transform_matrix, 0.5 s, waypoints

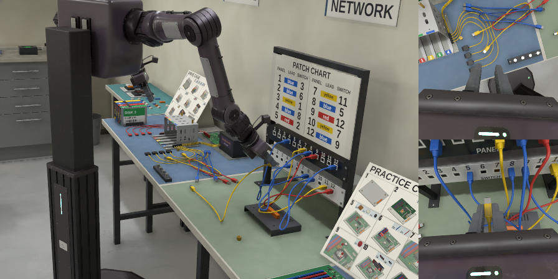R 260 -622 195, 63 -33 -70, -47 -88 0, 13. L 350 48 286, 28 -32 -90, -77 -64 -1, 23. Base. Camera -1177 -1419 805, 76 57 -31, 61 -79 4
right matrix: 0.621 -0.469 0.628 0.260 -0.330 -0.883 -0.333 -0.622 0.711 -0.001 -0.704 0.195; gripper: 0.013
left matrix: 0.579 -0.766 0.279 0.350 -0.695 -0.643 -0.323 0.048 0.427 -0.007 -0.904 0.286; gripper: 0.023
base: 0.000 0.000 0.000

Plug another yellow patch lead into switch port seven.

right matrix: 0.623 -0.469 0.626 0.301 -0.331 -0.883 -0.333 -0.669 0.709 0.000 -0.706 0.162; gripper: 0.000
left matrix: 0.579 -0.766 0.279 0.350 -0.695 -0.642 -0.323 0.047 0.426 -0.007 -0.904 0.286
